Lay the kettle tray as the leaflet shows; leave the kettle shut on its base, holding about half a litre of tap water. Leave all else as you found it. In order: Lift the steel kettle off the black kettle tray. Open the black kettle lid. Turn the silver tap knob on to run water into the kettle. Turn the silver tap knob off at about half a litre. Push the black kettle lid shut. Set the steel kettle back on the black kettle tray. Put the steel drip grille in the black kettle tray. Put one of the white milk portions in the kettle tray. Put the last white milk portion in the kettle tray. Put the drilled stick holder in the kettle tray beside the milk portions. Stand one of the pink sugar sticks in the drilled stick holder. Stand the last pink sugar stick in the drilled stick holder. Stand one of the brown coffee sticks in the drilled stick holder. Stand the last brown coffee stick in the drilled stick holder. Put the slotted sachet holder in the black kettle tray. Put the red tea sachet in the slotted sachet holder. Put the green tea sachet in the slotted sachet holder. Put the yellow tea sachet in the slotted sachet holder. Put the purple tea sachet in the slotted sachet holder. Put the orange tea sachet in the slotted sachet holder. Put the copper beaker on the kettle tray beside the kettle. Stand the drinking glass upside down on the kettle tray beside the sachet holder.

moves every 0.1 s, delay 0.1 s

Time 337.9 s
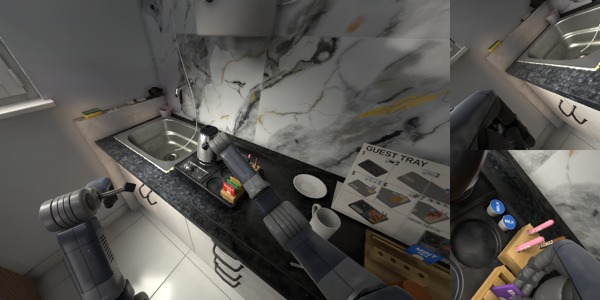C538 R513634379510598483554509584003t515536625i523555626m507553626r490543556l478542551e539605305 L403620335488597521548525416000t521456580i517452625m506456574r490460566l478461560e443640263

R501484499t500495500i500506500m500507500r500499501l500500501
R501490499t500497500m500507500r500498504l500499503
Rt500499500m499505500
Rr500498506l501498505
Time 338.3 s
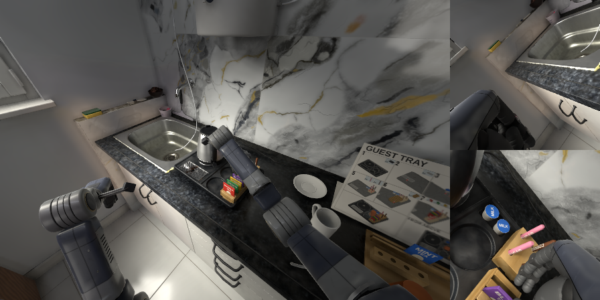C538 R513629379510598484554509584014t515532625i523561625m507560625r490542558l478541553e539603306 L403620335488597522548525416000t521456580i517452625m506456574r490460566l478461560e443640263

Rr500500504l500500503
Rr500500504l500500503
Rr500500502l500500502
Rr500500502
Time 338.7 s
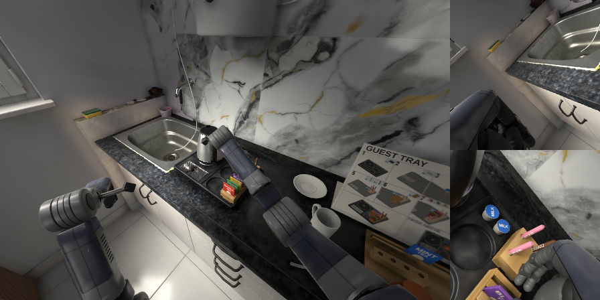C538 R513629379510598484554509584014t515532624i523562625m506561625r490541564l478540557e538603306 L403620335488597522548525416000t521456580i517452625m506456574r490460566l478461560e443640263

Rr500500502l501500501
Rl501500501
Rr500499501
Rl500499501
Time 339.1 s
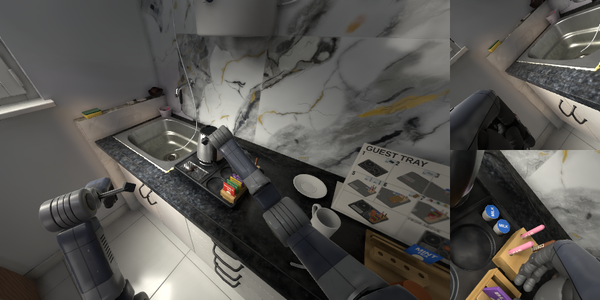C538 R513629379510598484554509584014t515532624i523562625m506561625r490541566l479540559e538603306 L403620335488597522548525416000t521456580i517452625m506456574r490460566l478461560e443640263

hold
hold
hold
R508492495t500496500i500504500m500504500
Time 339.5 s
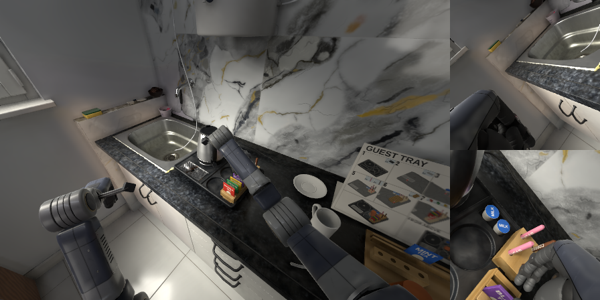C538 R513629379510598484554509584014t515532624i523562625m506561625r490540566l478539559e538603306 L403620335488597522548525416000t521456580i517452625m506456574r490460566l478461560e443640263

R518485491501500500500t500494500i500506500m500506500
R533489486503501500500
R546497481504501499500m500503500
R552500478505501499500
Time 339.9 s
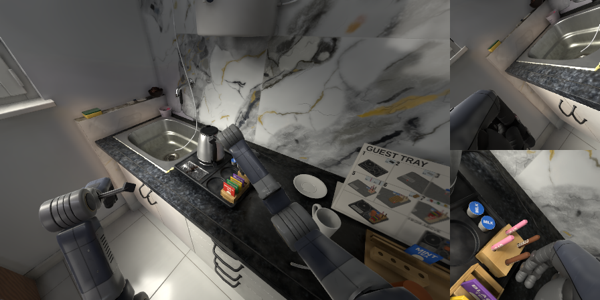C538 R523625375510599487554506584025t515527624i523567625m507567625r490540566l478539559e544606305 L403620335488597521548525416000t521456580i517452625m506456574r490460566l478461560e443640263

R553500478505500499500
R552500478504500499500
R551500478504501499500e531520475
R551501479505501499500e529519473
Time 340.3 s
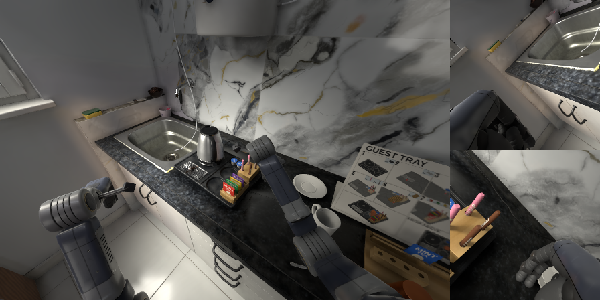C538 R545626366511599494555499584026t515526624i523567625m507568625r490540566l478539559e559619295 L403620335488597522548525416000t521456580i517452625m506456574r490460566l478461560e442640263

R552501479505501499500
R552501478504501499500
R551500477504500499500
R550500477504500500500
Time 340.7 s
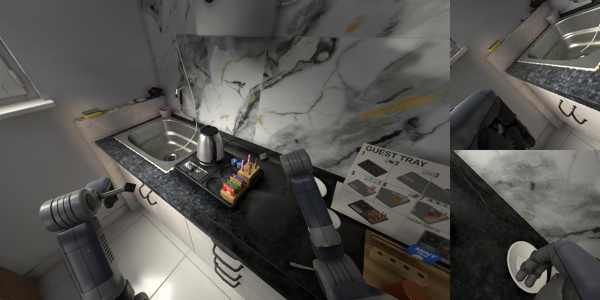C538 R568626358512599501556492583026t515526624i523567625m507568625r490540566l478539559e569627283 L403621335488597522548525416000t521456580i517452625m506456574r490460566l478461560e442640263

R550500476503501500500
R550501475502501500500
R549501474502501500500
R548501473502501501500
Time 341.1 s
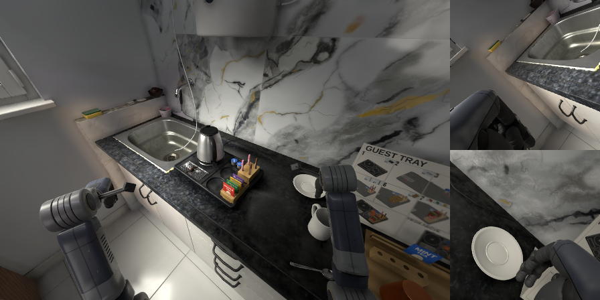C538 R590627348512599505556489582026t515526624i523567625m507568625r490540566l478539559e574633270 L403620335488597522548525416000t521456580i517452625m506456574r490460566l478461560e442640263

R548500473e508504480
R548500472501501501500
R548500471500501501500
R547501470499500502500
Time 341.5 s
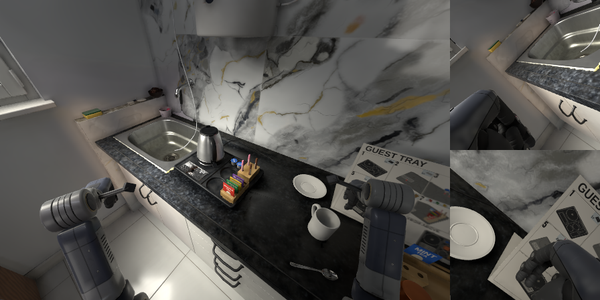C538 R611627336510599507558488581026t515526624i523567625m507568625r490540566l478539559e576636261 L403621335488597522548525416000t521456580i517452625m506456574r490460566l478461560e442640263

R546500469499501502500
R545500469499501502500
R545500468498501502500
R545500467497501502500
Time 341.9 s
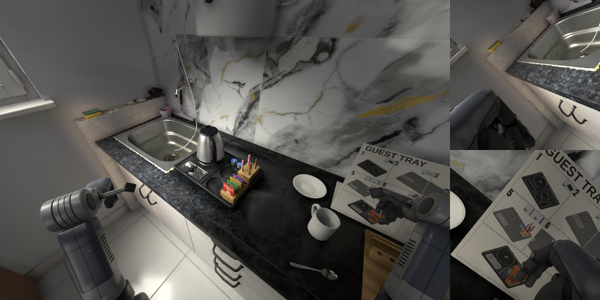C538 R631628323507600505558492581026t515526624i523567625m507568625r490540566l478539559e581635257 L403621335488597522548525416000t521456580i517452625m506456574r490460566l478461560e442640263

R544500467497500503500
R543500466497500503500e524489493
R543500465497501503500e525487492
R543500465496501503500e525485493
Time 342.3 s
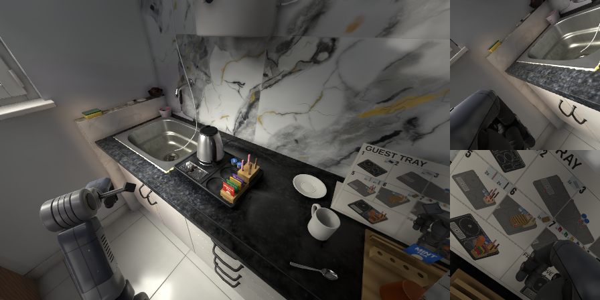C538 R651628308502600500559498581026t515526624i523567625m507568625r490540566l478539559e590630255 L403620335488597521548525416000t521456580i517452625m506456574r490460566l478461560e442640263

R543500466496501503500e525482493
R543500466497501503500
R543500466497501503500
R543500466496501503500
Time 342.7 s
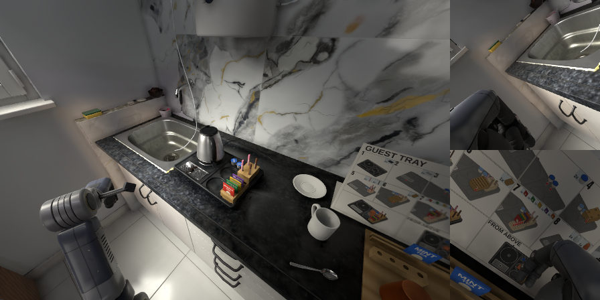C538 R670628294496600495560506580026t515526624i523567625m507568625r490540566l478539559e601623252 L402620335488597522548525416000t521456580i517452625m506456574r490460566l478461560e442640263

R541501467496500502500
R529507475498500501500
R516513486499501500500
R506510494
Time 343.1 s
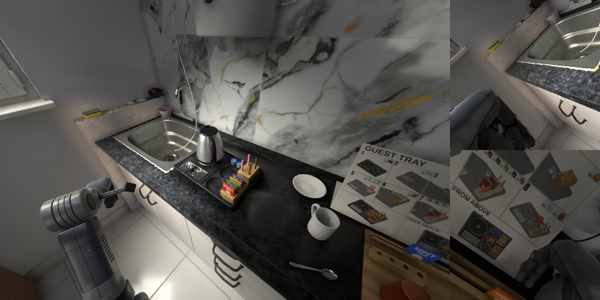C538 R685631282492599491560512579026t515526624i523567625m507568625r490540566l478539559e610613249 L402620336488597522548525416000t521456580i517452625m506456574r490460566l478461560e442640264

hold
hold
R498499499500500500500
R498501499t500505500i500496500m500496500
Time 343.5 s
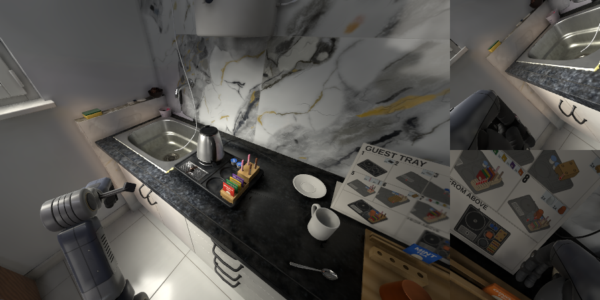C538 R686633281493599491561512579026t515526624i523567625m507568625r490540566l478539559e610613248 L402621336488597521548525416000t521456580i517452625m506456574r490460566l478461560e442640263

R498508499i500495500m500495500
R497514499500499500500t500505500i500495500m500495500
R497515499t500504500i500495500m500495500
R498511499t500504500i500495500m500495500
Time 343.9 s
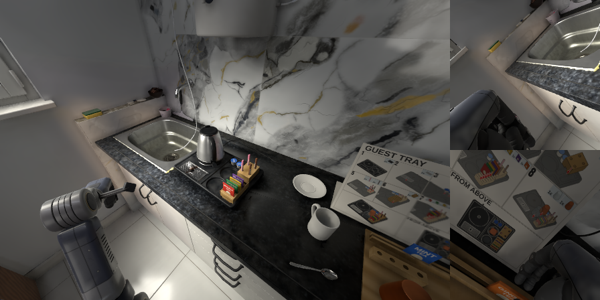C538 R685637281492599490560512579016t515532624i524562626m506563625r490540566l478539559e609615248 L402620336488597522548525416000t521456580i517452625m506456574r490460566l478461560e442640264

R498505499t500504500i500494500m500495500
Rt500504500i500494500m500495500
R499499499t500504500i500494500m500495500
Rt500504500i500494500m500495500
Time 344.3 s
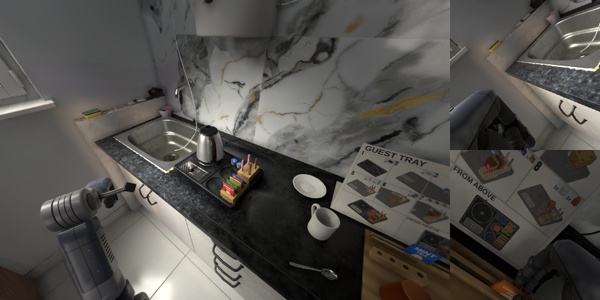C538 R685640281492599490560512579004t515536624i524555626m507556625r490540566l478539559e608616248 L402620336488597522548525416000t521456580i517452625m506456574r490460566l478461560e442640264

Rt500501500i500498500m500497500
Rt500505498i499497498m500499499
Rt501510496i498495497m499497497r500500497l501501498
R499497499t501515495i499496498m499496497
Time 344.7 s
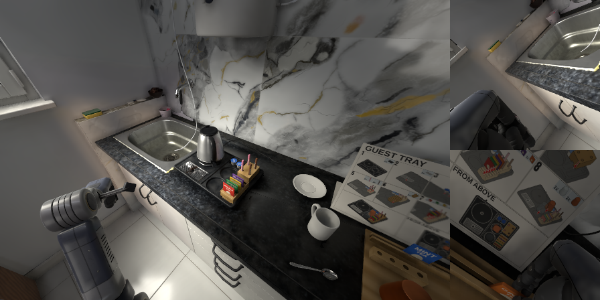C538 R685640281492599490560512579002t515535625i523552626m507553625r490540566l478539559e608616248 L402621336488597522548525416000t521456580i517452625m506456574r490460566l478461560e442640263

R499488499i499497498r500500497l501501497
R499478498t501514496i499497498m500498500r500500497
R499471499t501512496i499497498m500498499r500500497l500500498
R499466499i500497498r500500497l500500498
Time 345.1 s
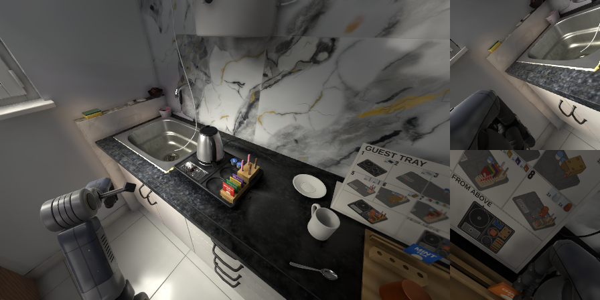C538 R685634281493599490560512579001t515537625i523551626m506553625r490540562l479540556e609615248 L402620335488597522548525416000t521456580i517452625m506456574r490460566l478461560e442640263

R496456501
R491449506t503512496i500497498m500495498r500501497l500501498
R476460519502500499500
R460479531504501498500i499498498r500501498l500501498
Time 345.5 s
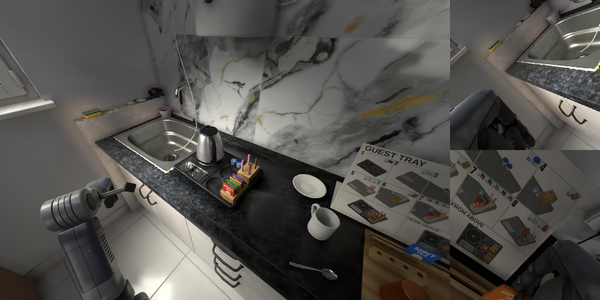C538 R683615283493599491560511579001t514537624i524551626m506554625r490540559l478541553e614607250 L402620336488597522548525416000t521456580i517452625m506456574r490460566l478461560e442640264

R452494537505501497500e480525513
R450501539505500498500i499498498r500501499l500501498e477526512
R450503539505500498500
R451503539505500498500
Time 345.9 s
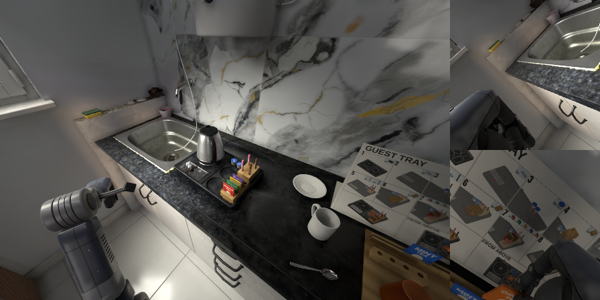C538 R662612300497600498561503579001t515537624i523551626m507554625r490541557l478542551e607616255 L402621335488597521548525416000t521456580i517452625m506456574r490460566l478461560e442640263

R451503539505500498500i499497498r499501499
R450503539504500498500
R449503538504500498500
R449503537504501499500
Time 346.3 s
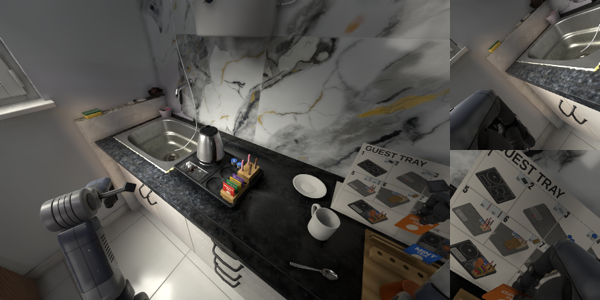C538 R641614317501600505561496579001t515537624i523551626m507554625r490542556l478542551e596625261 L403620335488597521548525416000t521456580i517452625m506456574r490460566l478461560e442640263

R449502536503501499500
R448502535502500499500
R448503534502500500500e485504511
R447503533
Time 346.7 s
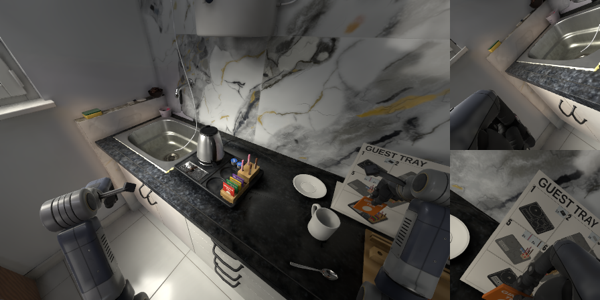C538 R619615334503600509562492578001t515537624i523551626m507554625r490542556l478542551e586629266 L403620335488597521548525416000t521456580i517452625m506456574r490460566l478461560e442640263

R446503532
R445503531
R445502530499500501500
R445502529498500501500
